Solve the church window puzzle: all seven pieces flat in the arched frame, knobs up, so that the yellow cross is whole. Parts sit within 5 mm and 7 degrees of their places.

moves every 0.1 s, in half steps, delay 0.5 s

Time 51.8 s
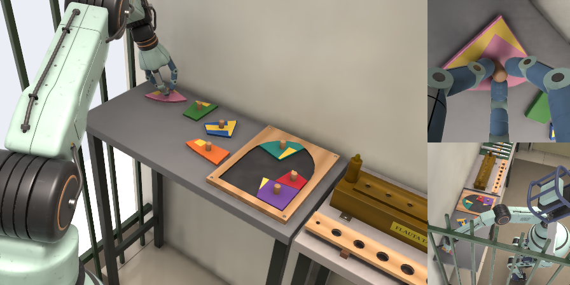C537 R471661530531595508585476454012t500486646i513507647m488507647e448571444

hold
R500492500
R502482499
R507470493500496500500
R516458485500490500500
R535456470500482500500i488493493m512492493
R556456454500474500500t500510495i487492492m514491492
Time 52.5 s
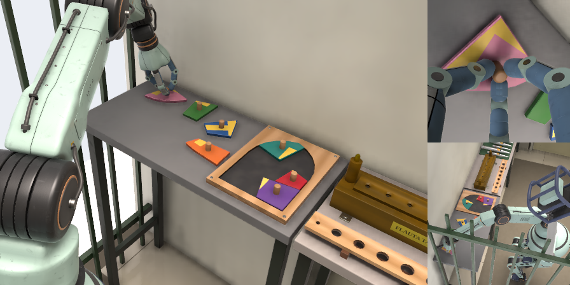C537 R471661530530595508585477454010t500487646i512507646m489507647e448571444

R577462435498464501500t500511494i485492491m515490490
R591470424498458501500t500512494i485491491m516490490
R597482418498454501500
R595494419498454501500
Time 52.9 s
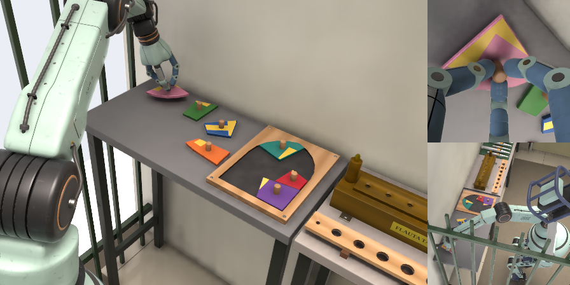C537 R473654528530595510588477458010t500487646i512507646m489507647e450562440

R598500419498454501500
R598500419498454501500
R596498420497454499500
R595498419496454501500
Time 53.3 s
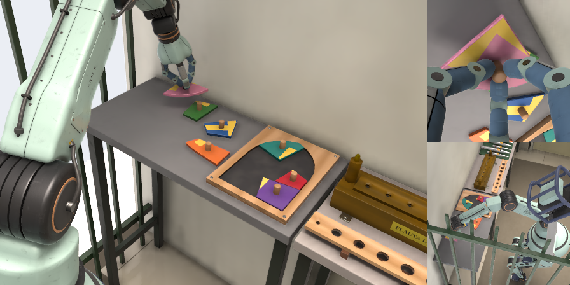C537 R491646514526595518596477484010t500487646i511507646m489507646e460546426

R595500419496452501500
R598500419497452499500
R599500418497452499500
R597502418497452499500
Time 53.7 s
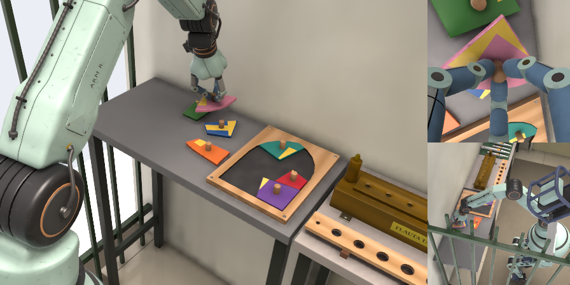C537 R514646494516595525595478522010t500487646i511507646m489506646e469540414

R595506419497452499500
R593510423497454499500
R584518431497460499500
R570526442497466499500
